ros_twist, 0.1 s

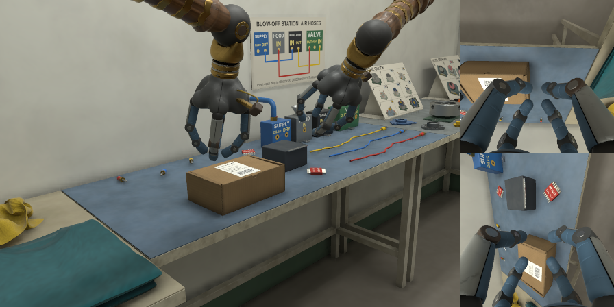R 543 -197 205, 61 -4 -79, -56 69 -46, 60, tips 0 -40 179, 39 0 179, 0 40 179, -39 0 179. L 561 159 194, 28 -2 -96, -68 70 -21, 30, tips 0 25 179, 25 0 179, 0 -25 179, -25 0 179. Base. Camera -164 712 436, 74 -61 -27, -65 -76 -4

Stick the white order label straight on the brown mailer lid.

right_twist: {linear: {x: -0.002, y: 0.005, z: 0.002}, angular: {x: 0.00, y: 0.00, z: 0.00}}
right_gripper: {position: 0.060}
right_thumb: {thumb_x: 0.000, thumb_y: 0.000, thumb_z: 0.000}
right_index: {index_x: 0.000, index_y: 0.000, index_z: 0.000}
right_middle: {middle_x: 0.000, middle_y: 0.000, middle_z: 0.000}
right_ring: {ring_x: 0.000, ring_y: 0.000, ring_z: 0.000}
left_twist: {linear: {x: -0.065, y: 0.131, z: 0.025}, angular: {x: 0.01, y: -0.24, z: -0.01}}
left_gripper: {position: 0.031}
left_thumb: {thumb_x: 0.000, thumb_y: 0.000, thumb_z: 0.000}
left_index: {index_x: 0.000, index_y: 0.000, index_z: 0.000}
left_middle: {middle_x: 0.000, middle_y: 0.000, middle_z: 0.000}
left_ring: {ring_x: 0.000, ring_y: 0.000, ring_z: 0.000}
cmd_vel: {linear: {x: 0.000, y: 0.000}, angular: {z: 0.00}}
